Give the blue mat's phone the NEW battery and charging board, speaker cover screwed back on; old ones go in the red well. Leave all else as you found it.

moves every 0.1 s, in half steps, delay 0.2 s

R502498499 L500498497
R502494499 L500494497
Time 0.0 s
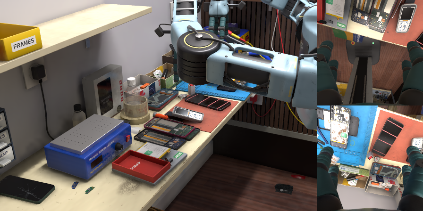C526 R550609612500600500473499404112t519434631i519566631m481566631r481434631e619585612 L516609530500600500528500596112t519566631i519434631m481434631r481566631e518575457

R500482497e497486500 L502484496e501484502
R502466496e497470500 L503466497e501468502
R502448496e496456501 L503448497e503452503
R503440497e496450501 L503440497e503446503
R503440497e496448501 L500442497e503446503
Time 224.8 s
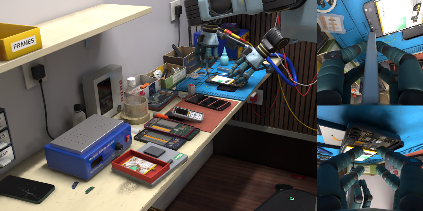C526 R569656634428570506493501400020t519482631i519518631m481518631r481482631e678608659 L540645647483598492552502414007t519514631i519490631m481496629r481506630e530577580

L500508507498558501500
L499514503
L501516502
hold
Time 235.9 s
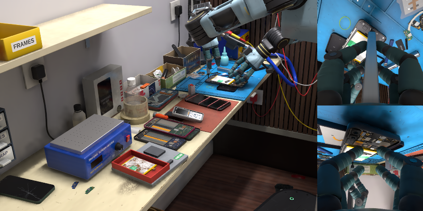C526 R569656634428570506493502400020t519482631i519518631m481518631r481482631e678608659 L550647649518598501482502598007t519513631i519490631m481496629r481506630e532590574

L482508516501350497500i497524487
L479508512501350497500i497524487
L477508509501350497500i498524487
L477510505501350497500i498524487
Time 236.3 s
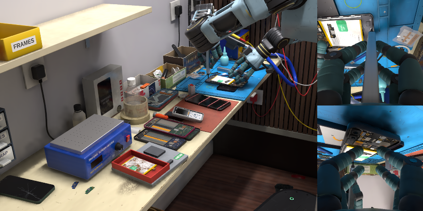C526 R569656634428570506493502400020t519482631i519518631m481518631r481482631e678608659 L548647653511598515415501552007t519513631i519490631m481496629r481506630e531594570

Ri500501500 L475508501501350497500i498524487e527530498
L479508496502362499500i498523487
L484508496500386500500i498523487
L490504495500418500500i498523487
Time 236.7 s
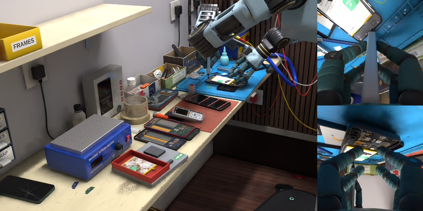C526 R569656634428570506493502400020t519482631i519518631m481518631r481482631e678608659 L544647654497598518404502471007t519513631i519490631m481496629r481506630e534598568

Rt502496502i500501501 L493498497i498523487
L500494500502492499500i498523487
L504492502502528499500i498523487
L509492506500568500500i498524487
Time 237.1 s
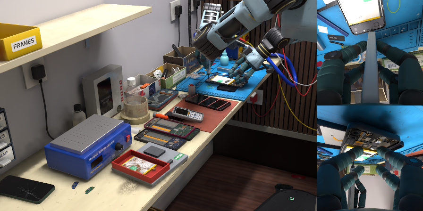C526 R569656634429570506493501400020t519482631i519518631m481518631r481482631e678608659 L542647654489598515426502433007t519513631i519490631m481496629r481506630e537600569

L515496505500606500500i498524487
L519498505500634500500i498524487
L521500499502648499500i498524487
L523502495500652500500i498524487
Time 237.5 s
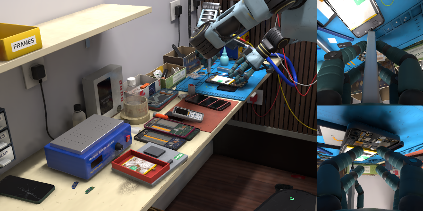C526 R569656634429570506493501400020t518482631i519518631m481518631r481482631e678608659 L544645654496598518405502468007t519513631i519490631m481496629r481506630e535599569

L522502489500652500500i498524487
Rt503495501 L518500487499652498500i498524487
L515500482499654498500i498524487
L510498482499654498500i498524487e504476526
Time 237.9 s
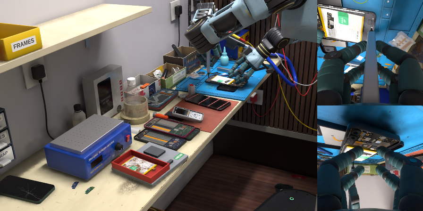C526 R569656634429570506493501400020t518482631i519518631m481518631r481482631e678608659 L549646653511598515414502551007t519513631i519490631m481496629r481506630e531594569

Ri500501500 L505498478502654499500i499524487
Rt503496502 L503498477500654500500t499484493i499524487
L497498476500652500500i499524487
L491498477500652500500i499524487
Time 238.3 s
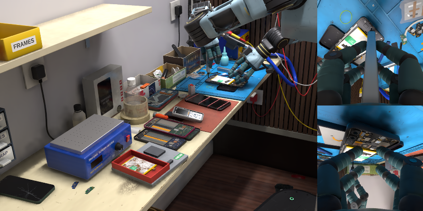C526 R569656634429570506493501400020t518481631i519518631m481518631r481482631e678608659 L550645649519598501485502599007t519513631i519490631m481496629r481506630e531590573

Rt503496502 L483500480499652498500
L480500482499654498500
Ri500500501 L478500487500654500500
L478500490500654500500i499524487
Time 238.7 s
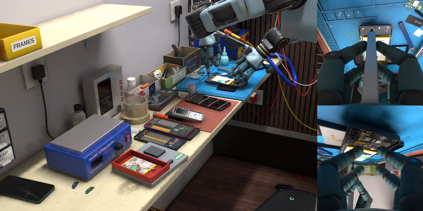C526 R569656634429570506493501400020t518482631i519518631m481518631r481482631e678608659 L548645645513598486566502575007t518513631i519490631m481496629r481506630e532585577

L477500497500654500500i499524487
L476500503500654500500i499524487
L476500507500652500500i499524487e490484499
L478500511500652500500i499524487e486486492
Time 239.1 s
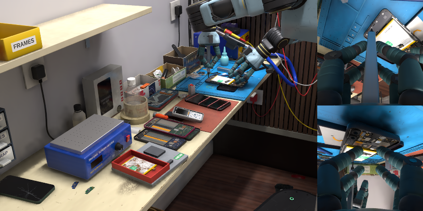C526 R569656634428570506493501400020t518482631i519518631m481518631r481482631e678608659 L544645644497598482600502496007t518513631i519490631m481496629r481506630e532581580

L482500516500652500500i499524487
L485500518500652500500i499524487
L490500522500652500500i499524487
L494502520498626501500i499524487
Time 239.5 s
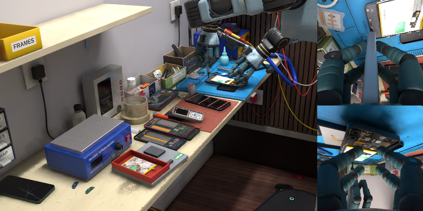C526 R569656634429570506493501400020t518482631i519518631m481518631r481482631e678608659 L540645647484598491561502421007t518513631i519490631m481496629r481506630e530578579

L498506513498580501500i499524487
L500510507i499524487
L500516500500512500500i499524487
L500514500i499524487
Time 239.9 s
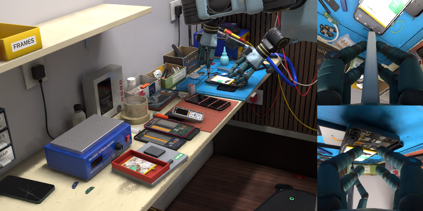C526 R569656634429570506493501400020t518482631i519518631m481518631r481482631e678608659 L540646650481598502500502400007t518513631i519490631m481496629r481506630e528575578

Ri500501500 L499510498i499524487
Li499524487
Li499524487
Li498524487
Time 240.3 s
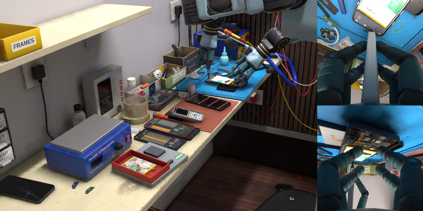C526 R569656634428570506493501400020t518482631i519518631m481518631r481482631e678608659 L540647650481598503497502400007t518513631i519490631m481496629r481506630e528576577

Li498524487
L499510498500496500500i498524487
L498510497500476500500i498524487
Rt503497502 L499510491500448500500i498524487
L501508486498412501500i498524487
L503510482498382501500t501484493i498524487
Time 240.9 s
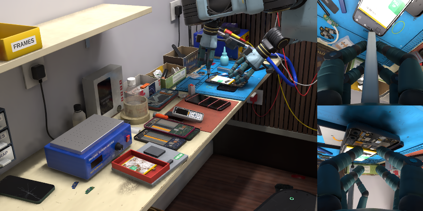C526 R569656634428570506493501400020t518482631i519518631m481518631r481482631e678608659 L540647650481598502503503400007t518513631i519490631m481496629r481506630e528576577

L509510480498362501500i498524487
L510510482498354501500i498524487e524528513
L516510483498350501500i498524487
L518510487498350501500i498524487
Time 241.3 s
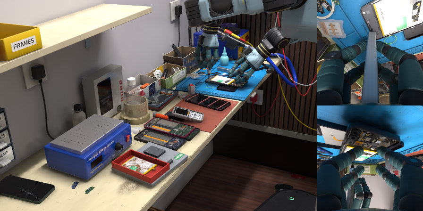C526 R569656634428570506493502400020t518482631i519518631m481518631r481482631e678608659 L541647647484598490563502422007t519513631i519490631m481496629r481506630e530578579

Rt504496501i500500501 L521510492498350501500i498524487
L521510496498350501500i498524487
L522510501498350501500i498524487
L519510505497350499500i498524487
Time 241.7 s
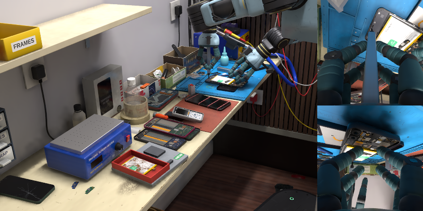C526 R569656634428570506493502400020t519482631i519518631m481518631r481482631e678608659 L544647644497598482600502495007t519513631i519490631m481496629r481506630e533581581

L518510510497350499500i498524487
L514510515497350499500i498524487e500530481
Ri500501500 L511510519497350499500i498524487e500532477
L507510519499350498500i498524487e497534472
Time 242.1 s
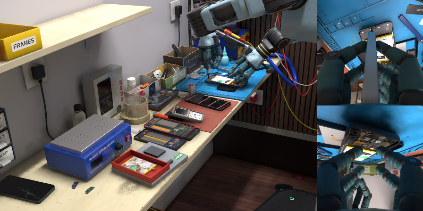C526 R569656634428570506493501400020t519481631i519517631m481518631r481482631e678608660 L548647645512598486570502572007t519513631i519490631m481496629r481506630e533585579

L504510521499350498500i498524487e495532468
Ri500501500 L499510522499350498500i498524487
L493510523498350497500i498524487
L489510521501350497500i498524487
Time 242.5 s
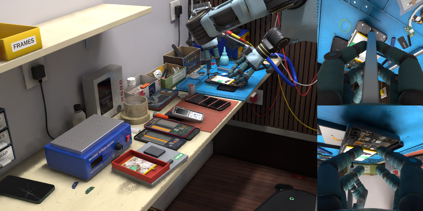C526 R569656634428569506493502400020t519482631i519518631m481518631r481482631e678608659 L550647649518598500493502600007t519513631i519490631m481496629r481506630e532589575

Rt503497501 L484510517501350497500i499524487
Rt503497502 L481510514501350497500i499524487
L477510509501350497500i499524487e513532483
Ri500501501 L474510507501350497500i499524487e518532487
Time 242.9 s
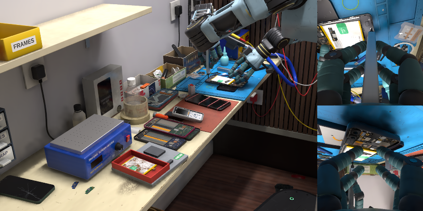C526 R569656634428570506493502400020t519482631i519518631m481518631r481482631e678608659 L549647653512598514421501561007t519513631i519490631m481496629r481506630e531593570

L475510501502350499500i499524487e522532494
L476510496502354499500i499524487e525528499
L480510494502374499500i499524487e525524503
L484510493502400499500i499524487
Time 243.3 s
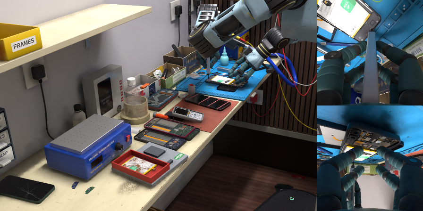C526 R569656634428570506493502400020t519482631i519518631m481518631r481482631e678608659 L544647654498598519402502481007t519513631i519490631m481496629r481506630e534598568

L492504495500436500500
Ri500501500 L496498498500470500500
L501494502500512500500
L507492503500548500500
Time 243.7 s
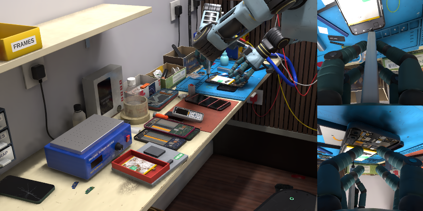C526 R569656634428570506493502400020t519482631i519518631m481518631r481482631e678608659 L542647653489598516425502434007t519513631i519490631m481496629r481506630e537601569

L513494506500590500500
Rt502496501 L520498506500622500500
L525500506500642500500
L525500503502650499500
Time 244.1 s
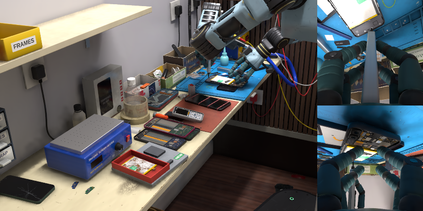C526 R569656634429570506493502400020t519483631i519519631m481518631r481482631e678608659 L544646654494598518409502459007t519513631i519490631m481496629r481506630e536599569

L523500500501652497500
L522498494501652497500
L520498490499652498500
Rt503496502 L517500485500654500500
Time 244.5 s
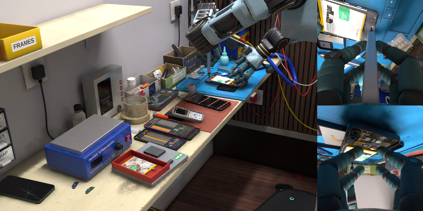C526 R569656634429570506493501400020t518482631i519518631m481518631r481482631e678608659 L548646654510598516409502542007t519513631i519490631m481496629r481506630e532595569

L513500483500654500500e511476533
L507500481502654499500
L503498482500654500500
L496498482500654500500
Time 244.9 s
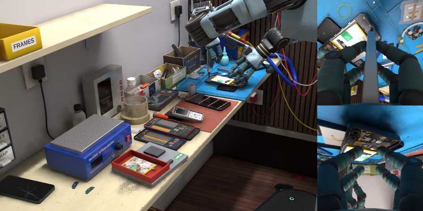C526 R569656634429570506493501400020t519482631i519518631m481518631r481482631e678608659 L551646651519598503474502597007t519513631i519490631m481496629r481506630e532590574

L492498484500652500500
Ri500500501 L487500487500652500500
L485502490500652500500
L480502494500654500500
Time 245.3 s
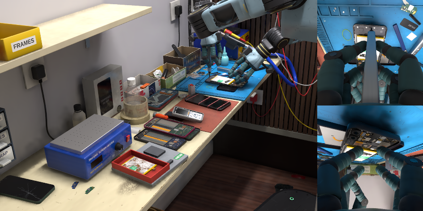C526 R569656634429570506493501400020t519482631i519518631m481518631r481482631e678608659 L550645648514598487558502581007t519513631i519490631m481496629r481506630e534586579

Rt503496502 L478500499500654500500
L477498505500654500500
L477498509498654501500
L478500511498652501500e489486497
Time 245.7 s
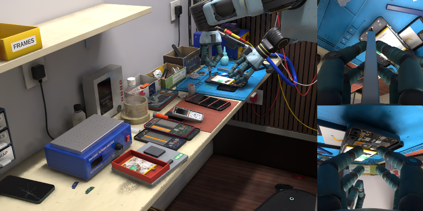C526 R569656634428570506493501400020t519482631i519518631m481518631r481482631e678608659 L547646647499598481600502507007t519513631i519490631m481496629r481506630e536581583

L479500512498652501500e483488492
L483500518500652500500e477488486
L486500520500654500500e473482483
L491502520500644500500e474488481
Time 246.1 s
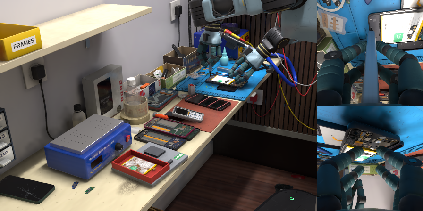C526 R569656634428570506493501400020t519482631i519518631m481518631r481482631e678608660 L543645650484598488569503428007t519513631i519490631m481496629r481506630e535578583

Ri500501500 L495504515500604500500e482494485
L498508508e492498495
L498512504500520500500e500502500
L498516501
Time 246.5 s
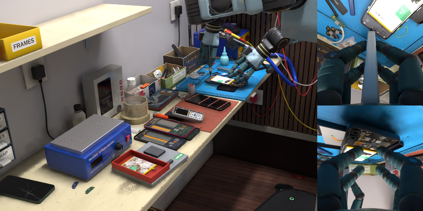C526 R569656634428570506493501400020t519482631i519518631m481518631r481482631e678608660 L542646653480598502502503400007t519513631i519490631m481496629r481506630e531576580

L500512500500502500500
hold
hold
L497510499
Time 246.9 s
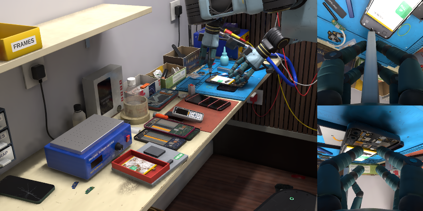C526 R569656634428570506493501400020t519482631i519518631m481518631r481482631e678608659 L542647653480598503497503400007t519513631i519490631m481496629r481506630e530576580

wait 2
L498510497498474501500t499485494i501525486
L500510493498448501500
L502510487498410501500
L505510481500382500500
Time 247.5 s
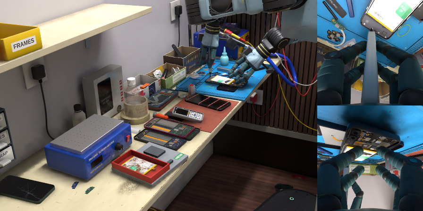C526 R569656634428570506493502400020t519482631i519518631m481518631r481482631e678608659 L542647653481598502503503400007t519513631i519490631m481496629r481506630e531576580

L507510481500362500500
L510510482498352501500
L513508487498350501500
Ri500501501 L516508488498350501500
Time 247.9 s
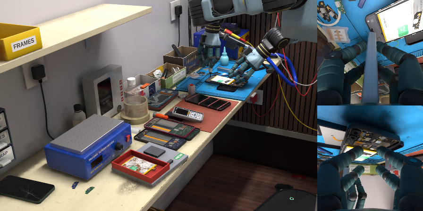C526 R569656634428570506493502400020t519482631i519518631m481518631r481482631e678608659 L543647650484598490562502422007t518513631i519490631m481496629r481506630e534578583

L518508491498350501500
L520510495498350501500e512526500
L519510500497350499500e508528493
L519508505497350499500
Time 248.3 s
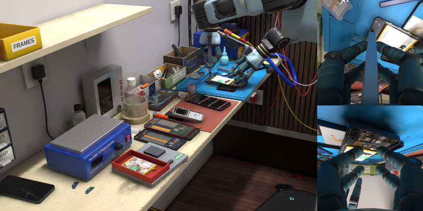C526 R569656634428570506493501400020t519482631i519518631m481518631r481482631e678608659 L546647648497598481600502495007t518513631i519490631m481496629r481506630e537580584

L517508508497350499500
L514508512497350499500
L509506515497350499500
L506506517499350498500
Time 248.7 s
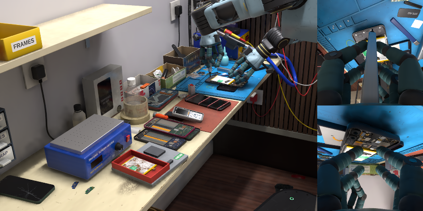C526 R569656634428570506493501400020t519482631i519518631m481518631r481482631e678608659 L550647649512598486570502571007t518513631i519490631m481496629r481506630e537584583

L500506519499350498500
L496508521499350498500e491534466
L492508521499350498500e495534468
L486508520499350498500e498534471
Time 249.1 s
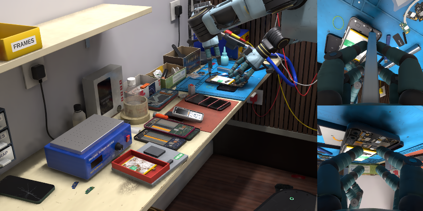C526 R569656634428570506493501400020t518482631i519518631m481518631r481482631e678608659 L552647652519598500493502600007t518513631i519490631m481496629r481506630e534588578

L483508518499350498500
Ri500502500 L481508514500350500500
L477508512500350500500
Rt503496501 L475508506500350500500
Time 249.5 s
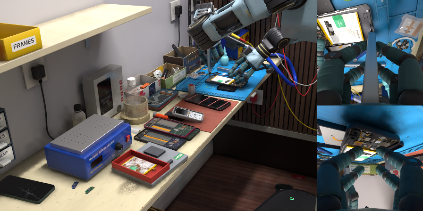C526 R569656634428570506493501400020t518482631i519518631m481518631r481482631e678608659 L550647656514598514421502561007t518513631i519490631m481496629r481506630e534593573

L475508501502350499500
L476508496502354499500
L480508494500372500500
L484506493500398500500
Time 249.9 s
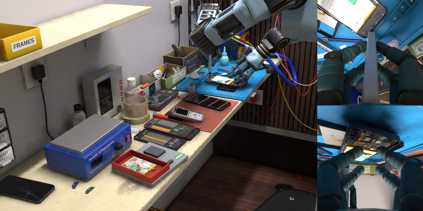C526 R569656634428570506493501400020t519482631i519518631m481518631r481482631e678608659 L546647658499598519402502481007t518513631i519490631m481496629r481506630e535597571

L491502494501436502500
Ri500502501 L496496498501472502500
Rt503497502 L499492503500512500500
L506490506500548500500
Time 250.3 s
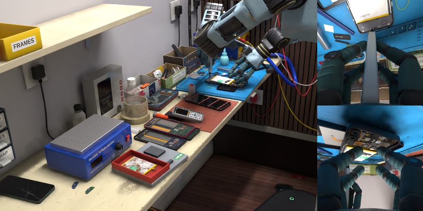C526 R569656634428570506493501400020t519482631i519518631m481518631r481482631e678608659 L544647657489598516425503434007t518513631i519490631m481496629r481506630e538599572

L510492505500590500500
L516498504500622500500t501485493i499525486e480488494
Ri500501501 L518500503500642500500i499525486
L521500499500650500500i499525486
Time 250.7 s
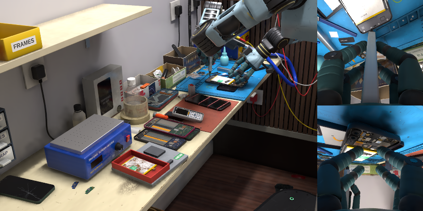C526 R569656634428570506493501400020t519482631i519518631m481518631r481482631e678608659 L545645657494598519409502459007t518513631i519490631m481496629r481506630e536598572

L519500493500652500500i499525486
Rt503496502 L519500489500652500500i499525486
L515500486499652498500i499525486
L513500483499654498500i499525486
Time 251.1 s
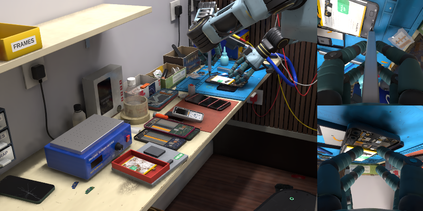C526 R569656634429570506493501400020t519482631i519518631m481518631r481482631e678608660 L549645657510598517409502542007t519513631i519490631m481496629r481506630e533595572

L506500480501654497500i499525486
L504500479502654499500
Ri500501501 L500500477500654500500
L496498479500654500500
